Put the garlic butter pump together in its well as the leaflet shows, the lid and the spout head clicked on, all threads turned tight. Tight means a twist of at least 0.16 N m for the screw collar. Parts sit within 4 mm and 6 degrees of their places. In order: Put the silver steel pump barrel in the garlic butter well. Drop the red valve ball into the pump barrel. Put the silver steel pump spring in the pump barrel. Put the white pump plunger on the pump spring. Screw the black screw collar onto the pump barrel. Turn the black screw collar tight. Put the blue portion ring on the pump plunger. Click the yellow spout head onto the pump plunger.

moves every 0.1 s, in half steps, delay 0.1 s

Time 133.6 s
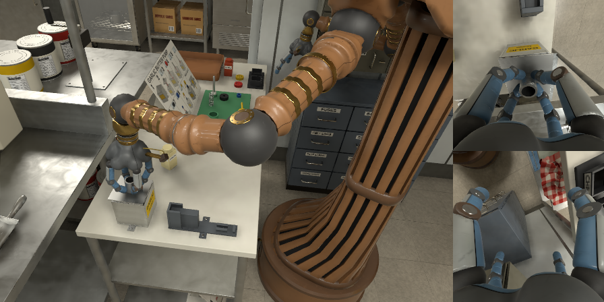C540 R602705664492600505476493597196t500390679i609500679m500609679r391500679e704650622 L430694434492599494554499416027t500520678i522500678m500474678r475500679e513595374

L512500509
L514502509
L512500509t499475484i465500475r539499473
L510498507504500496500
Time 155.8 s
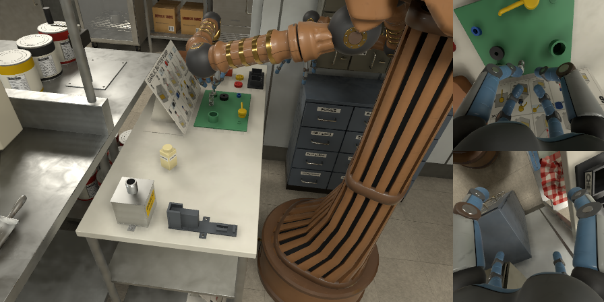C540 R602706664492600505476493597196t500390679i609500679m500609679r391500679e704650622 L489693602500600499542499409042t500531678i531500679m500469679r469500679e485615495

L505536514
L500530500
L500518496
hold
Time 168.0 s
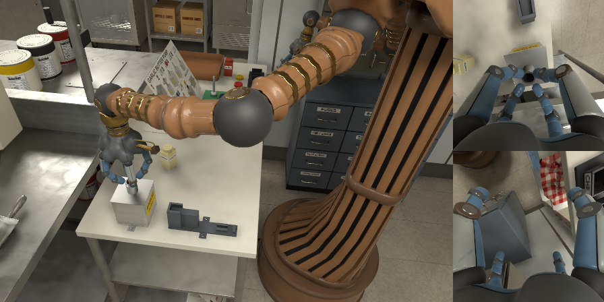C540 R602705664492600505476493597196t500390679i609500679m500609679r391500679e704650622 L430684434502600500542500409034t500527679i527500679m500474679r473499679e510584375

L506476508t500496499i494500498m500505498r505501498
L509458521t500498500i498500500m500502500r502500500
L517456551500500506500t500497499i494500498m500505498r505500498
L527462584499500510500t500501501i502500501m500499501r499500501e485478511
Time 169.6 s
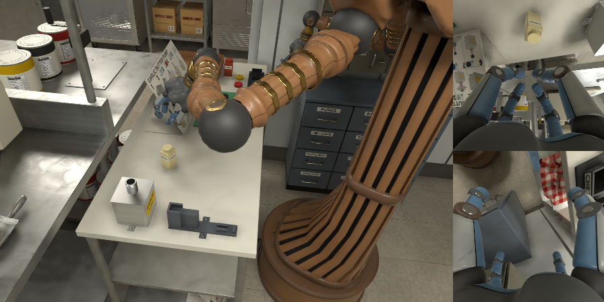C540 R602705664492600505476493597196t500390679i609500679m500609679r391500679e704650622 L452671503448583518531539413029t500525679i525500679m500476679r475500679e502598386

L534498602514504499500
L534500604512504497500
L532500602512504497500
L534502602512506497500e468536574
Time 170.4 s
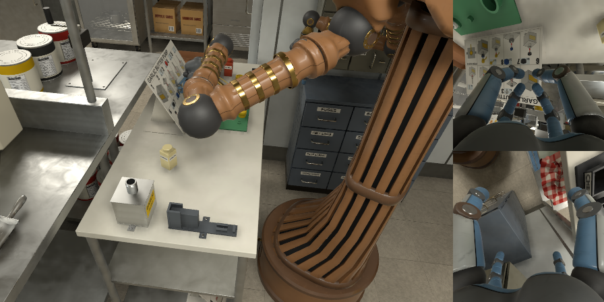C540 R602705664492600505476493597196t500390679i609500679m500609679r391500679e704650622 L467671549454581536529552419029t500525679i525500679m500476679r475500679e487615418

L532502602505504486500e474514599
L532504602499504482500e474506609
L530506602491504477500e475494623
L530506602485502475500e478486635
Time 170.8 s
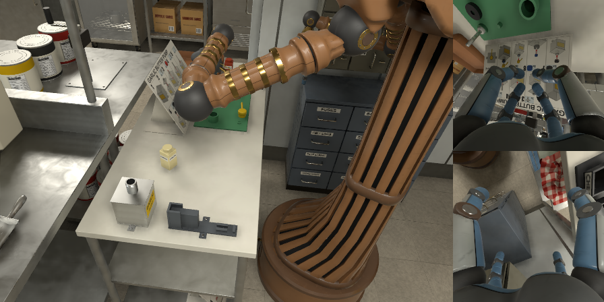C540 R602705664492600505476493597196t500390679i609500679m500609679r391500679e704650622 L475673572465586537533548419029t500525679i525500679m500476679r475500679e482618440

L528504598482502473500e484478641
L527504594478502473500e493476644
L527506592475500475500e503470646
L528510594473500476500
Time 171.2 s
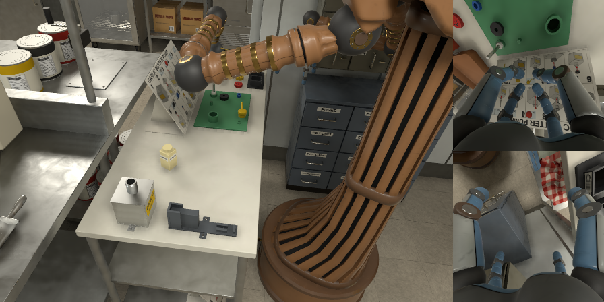C540 R602705664492600505476493597196t500390679i609500679m500609679r391500679e704650622 L481675593484596522540526412029t500525679i525500679m500476679r475500679e479614471

L528512596475500480500
L530514596481500485500
L529520594487500489500e552482635
L527526588490500493500e557480622
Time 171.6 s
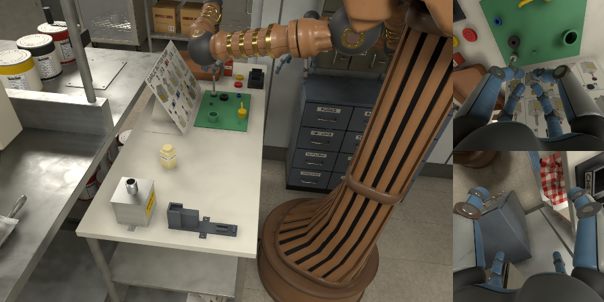C540 R602706664492600505476493597196t500390679i609500679m500609679r391500679e704650622 L489679614498600503542504409029t500525679i525500679m500476679r475500679e486609503

L520530567496500498500
L513536543
L505536518
L500532502
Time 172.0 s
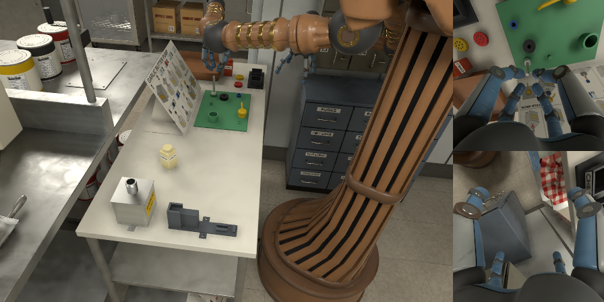C540 R602706664492600505476493597196t500390679i609500679m500609679r391500679e704650622 L494686628501600499542499409029t500525679i525500679m500476679r475500679e497607523

L496518494502500502500
hold
L500498498
hold
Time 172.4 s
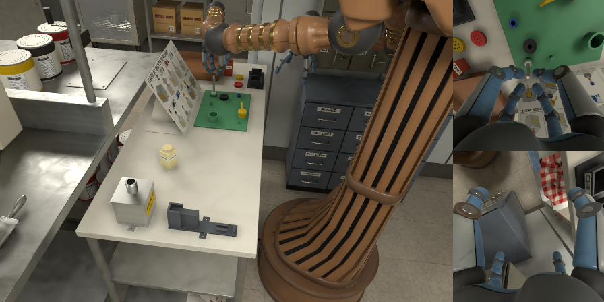C540 R602705664492600505476493597196t500390679i609500679m500609679r391500679e704650622 L493690628500600500542500409029t500525679i525500679m500476679r475500679e498609524

hold
L500498496
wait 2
L500498496
L500498494
L500498492
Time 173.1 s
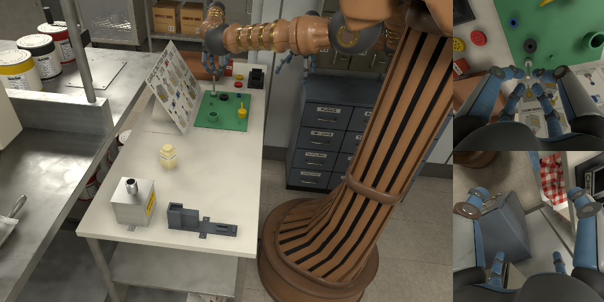C540 R602705664491600505476493597196t500390679i609500679m500609679r391500679e704650622 L493690628500600500542500409029t500525679i525500679m500476679r475500679e498609524

L500498494
hold
hold
L492516500
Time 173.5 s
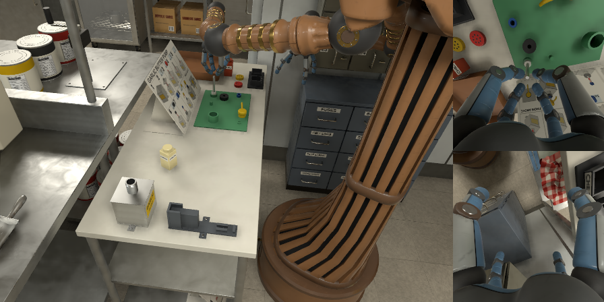C540 R602705664491600505476493597196t500390679i609500679m500609679r391500679e704650622 L493690628500600500542500409029t500525679i525500679m500476679r475500679e498609523

L486534503
L492548502
L498552498
L500550496
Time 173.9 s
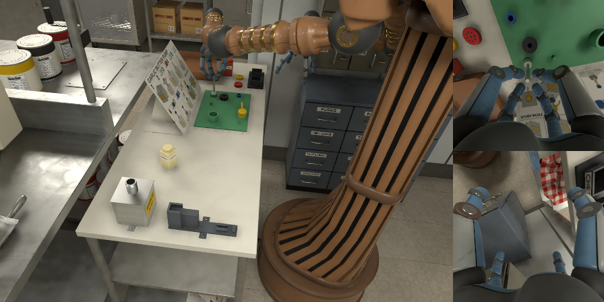C540 R602705664492600505476493597196t500390679i609500679m500609679r391500679e704650622 L491698629501600499542499409029t500525679i525500679m500476679r475500679e501612525

L500542496e515512511
L502534496
L502522498
L502512496
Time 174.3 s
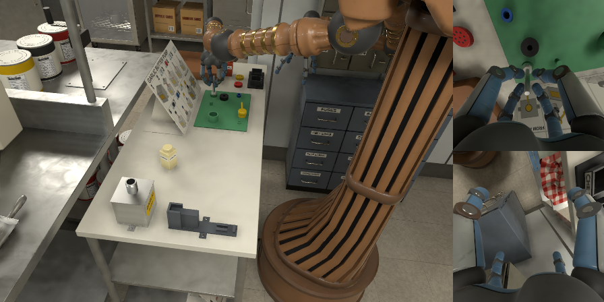C540 R602705664491600505476493597196t500390679i609500679m500609679r391500679e704650622 L491707628500600500542499409029t500525679i525500679m500476679r475500679e503615526

hold
hold
hold
Lt500494500i495500500m500504500r504500500
L500498498
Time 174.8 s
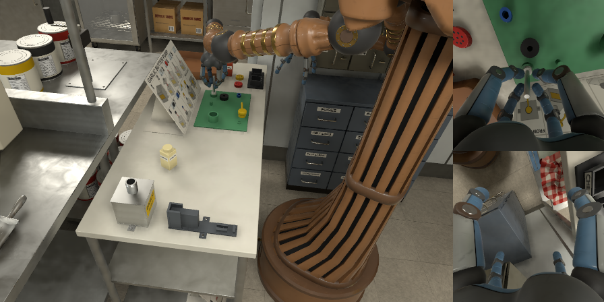C540 R602705664491600505476493597196t500390679i609500679m500609679r391500679e704650622 L491708628500600500542500409029t500525679i525500679m500476679r475500679e504616526

Lt500494500i495500500m500505500r505500500
Lt500494500i494500500m500505500r505500500
Lt500494500i495500500m500505500r505500500
Lt500494500i494500500m500505500r505500500
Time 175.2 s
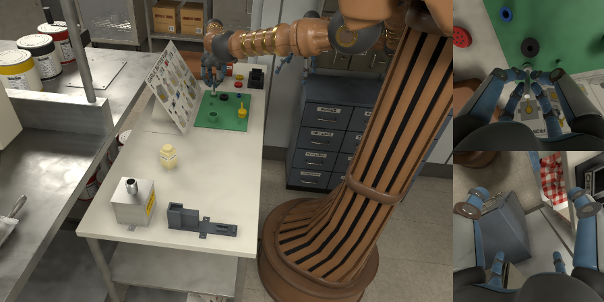C540 R602705664491600505476493597196t500390679i609500679m500609679r391500679e704650622 L491708628500600500542500409018t500518679i519500679m500480679r480500679e504616527

Lt500494500i494500500m500505500r505500500
Lt500494500i494500500m500505500r505500500
Lt500499499i499500499m500501499r505500500
Lr506500500
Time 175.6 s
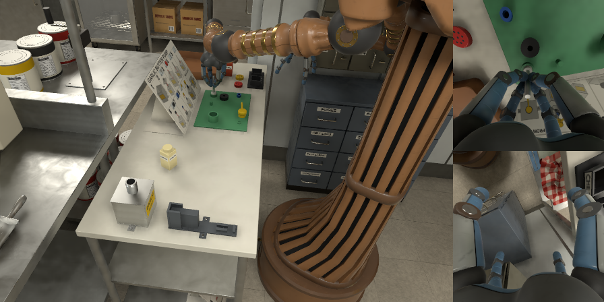C540 R602705664491600505476493597196t500390679i609500679m500609679r391500679e704650622 L491708629500600500542500409008t500512680i515500680m499484680r485500679e504616526

Lt500492496i490500495m501510495r507500496
Lt500483492i478500488m500521489r517500489
Lt500480489i472500484m500526485r522500484
hold
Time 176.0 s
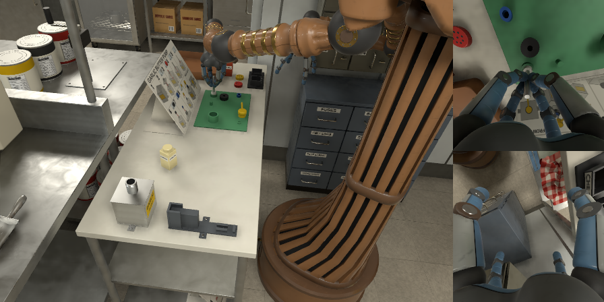C540 R602705664491600505476493597196t500390679i609500679m500609679r391500679e704650622 L491708628500600500542500409006t500511680i514500680m500484680r488500679e504616527

Lm501526484
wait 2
L502476496
L500454492
L493442476502498502500t500482489i473501483m502528483r523500484
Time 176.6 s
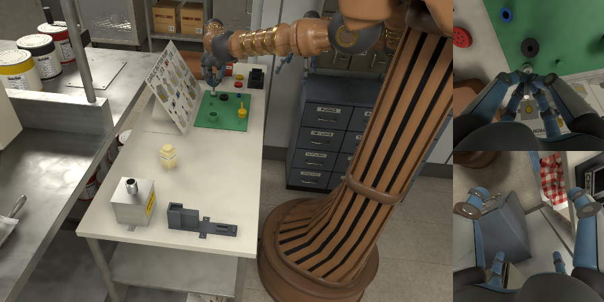C540 R602706664491600505476493597196t500390679i609500679m500609679r391500679e704650622 L491707628500600500542500409005t500510679i513499680m499485680r488500679e503616526

L487440451504496502500t500480487i470501480m502530480r526500482
L480446427508494504500t500482489i473501482m502527483r523500484e441494410
L475454410514492507500t500479486i469501478m502532478r527500480e439502386
L476460404517492511500t500477485i466501476m502534476r530500478e448512371
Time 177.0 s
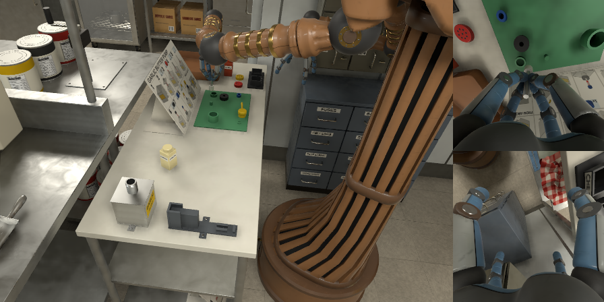C540 R602706664491600505476493597196t500390679i609500679m500609679r391500679e704650622 L488695620497600504544505411005t500510679i513499680m499485680r488500679e493614512

L476466404521492515500e460518365
L479470407525492518500e472522364
L479474409527492520500e484526363
L479474409527490522500e496528366
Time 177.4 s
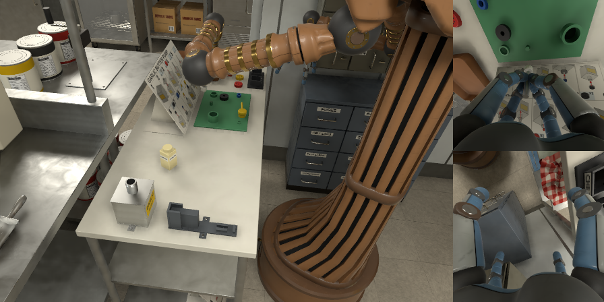C540 R602705664491600505476493597196t500390679i609500679m500609679r391500679e704650622 L482687600485597520548525416005t500509679i513499680m499485680r489500678e482617482

L477476407525490523500e508530368
L476474402523488521500e516526373
L476474398521486519500e523522375
L474474396515486517500e527514385
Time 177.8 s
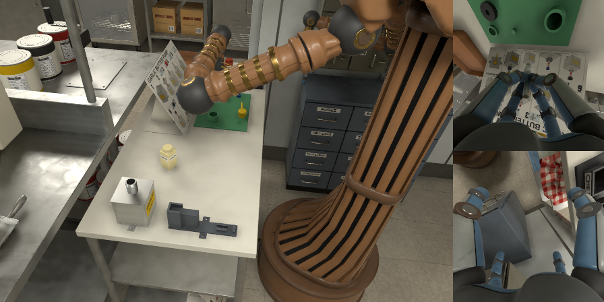C540 R602705664491600505476493597196t500390679i609500679m500609679r391500679e704650622 L476681581468587537548549427005t500509679i513499680m499485680r489500678e483623452

L472476396509486513500e528504397
L472476396504484508500e525496409
L472476396498482502500e523488419
L470476396496482500500e522484425
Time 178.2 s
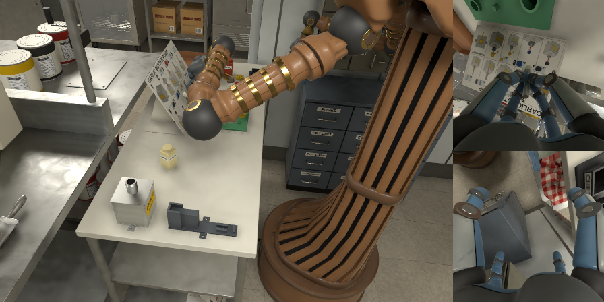C540 R602705664491600505476493597196t500390679i609500679m500609679r391500679e704650622 L469675558455580540550560437005t500509679i513499680m499485680r489500678e489625427

L468476396496482500500e524480427
L470478396496482500500e526478429
L470478394496482498500e530476432
L470478396496482500500e532478434
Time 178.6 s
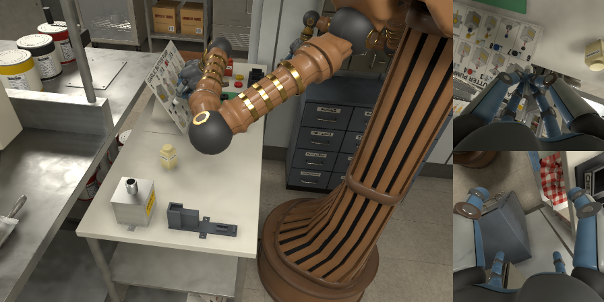C540 R602705664491600505476493597196t500390679i609500679m500609679r391500679e704650622 L462670536450580532558559443005t500509679i513499680m499485680r489500678e495621409

L470478396496482500500t501477485i466500475m503534476r529499478e536478436
L472480396494482498500e536476440
L470480396492482498500e533472444
L470482396492482494500t501478486i467500476m503533477r528499479e529466450
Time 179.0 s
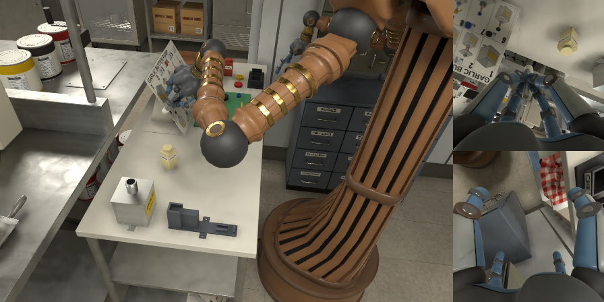C540 R602705664491600505476493597196t500390679i609500679m500609679r391500679e704650622 L455666513447582523566557450005t500509679i513499680m500485680r489500678e503616393

L470482396491482487500t501480487i469500479m503531479r526499482e523458453
L470482398491484479500t501481488i471500480m503530481r524499483
L468482398490486473500t501479486i467500477m503533478r527499480
L468484400490486467500t501478485i465500475m503535475r529499478
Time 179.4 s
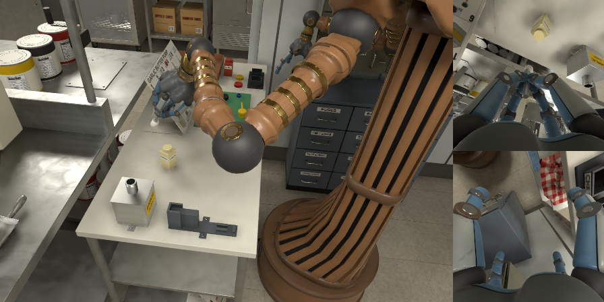C540 R602705664491600505476493597196t500390679i609500679m500609679r391500679e704650622 L448662490453587512576547456005t500509679i513499680m500485680r489500678e509608382

L469484406492488465500t501478485e497450486
L469486406494490464500t501478486m503534476r529499479e497452488
L468486402494490464500t501478486e497458490
L468490398496490468500
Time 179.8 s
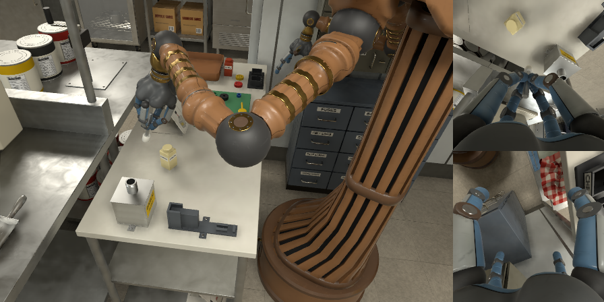C540 R602705664492600505476493597196t500390679i609500679m500609679r391500679e704650622 L441660469475597503589524461005t500509679i513499680m500485680r489500678e511599377

L468492396498490474500
L470498398499490480500
L474504402501492486500e511488489
L479514421500494492500e511496491
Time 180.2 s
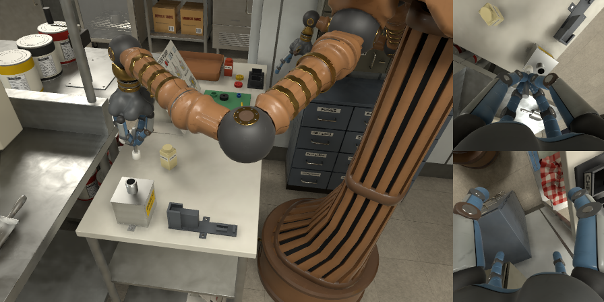C540 R602705664492600505476493597196t500390679i609500679m500609679r391500679e704650622 L434659447496600500594504467005t500509679i513499680m500485680r489500678e512594375

L485524443498494498500t501480487i469500478m503532478r526499481e508504494
L494532470t501480487i468500477r527499481
L501530490t501480488i469500478m503531479r526499482
L502518500t501480487i467500477m503533478r527499481
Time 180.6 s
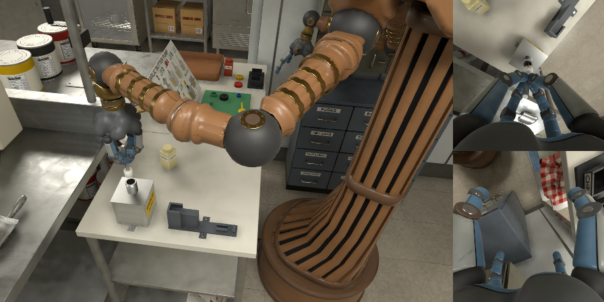C540 R602705664492600505476493597196t500390679i609500679m500609679r391500679e704650622 L430664433500600500596500471005t500509679i513499680m500485680r489500678e515595373

Lt501484491i474500483m503526484r520498487
L504498500t501484491
L504498500t501484491m503527483
Lt501484491
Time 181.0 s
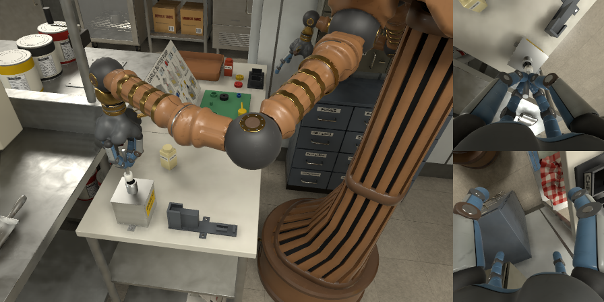C540 R602705664492600505476493597196t500390679i609500679m500609679r391500679e704650622 L430667433500600500596500471005t500510680i513499680m500485680r488500678e515597373

Lt501484490
Lt501484490
Lt501484490i473500483
Lt502484491
L504496504t502484491
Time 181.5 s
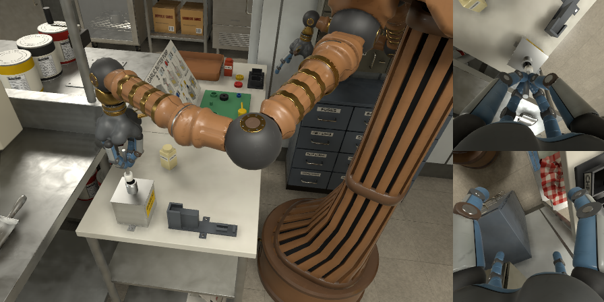C540 R602705664492600505476493597196t500390679i609500679m500609679r391500679e704650622 L430667433500600500596500471005t500510680i513499680m500485680r488499678e515597373

Lt502484490i473500482
L504498502t502484490
Lt502484490
Lt502484490
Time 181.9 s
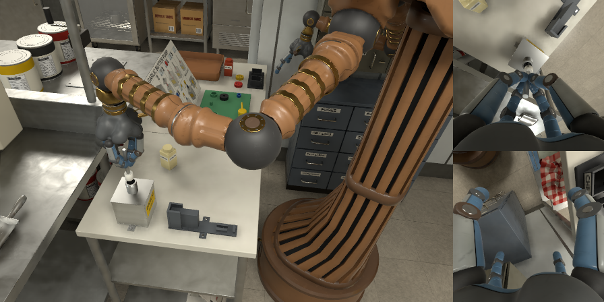C540 R602705664492600505476493597196t500390679i609500679m500609679r391500679e704650622 L430667434500600500596500471005t500510680i513499680m500485680r488499678e515597373

Lt502484490r520499487
Lt502484490
Lt502484490
Lt502484490
Lt502484491
Lt502484491m503528482
L502502500506500500500t502484491
L502508498510500501500t502484490
L504512496510500501500t502484490i472499482
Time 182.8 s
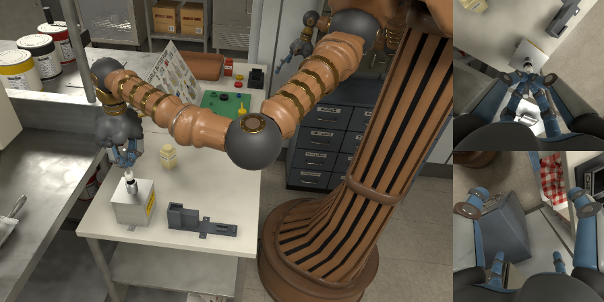C540 R602705664492600505476493597196t500390679i609500679m500609679r391500679e704650622 L430667434500600501596501471005t500510680i513499680m500485680r488500678e516597373

L504512498506500500500t502484490
L502512500t502484490
L502514502t502484490
L502514502t502484490
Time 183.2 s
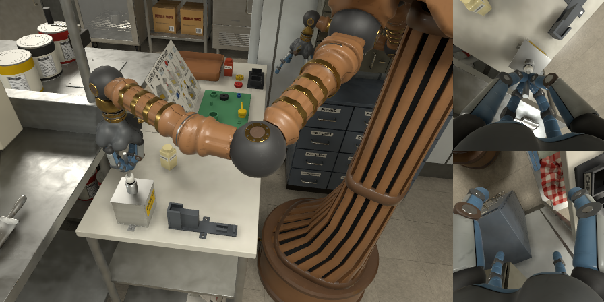C540 R602705664492600505476493597196t500390679i609500679m500609679r391500679e704650622 L430670434500600506596502471005t500510680i513499680m500485680r488500678e518601372

L504510500t502485490
L504506500t502485491
Lt502485491
Lt502484491i472499481r519498487
